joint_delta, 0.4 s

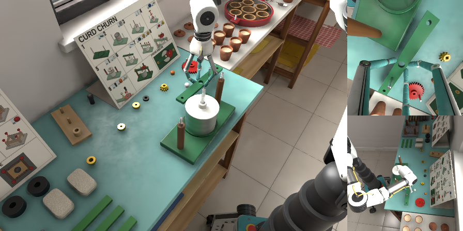R joints 58 88 -77 104 -97 71 -134, 380 -461 847, 0 0 -100, 87 -49 0, 30, tips 0 -33 199, 10 10 198, -12 10 198. Torso joints 392. Base. Camera 370 333 1556, 9 -64 -76, -99 -14 0

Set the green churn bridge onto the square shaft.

R568502587581538654568485t500516496i498485497m503489498 B500500500
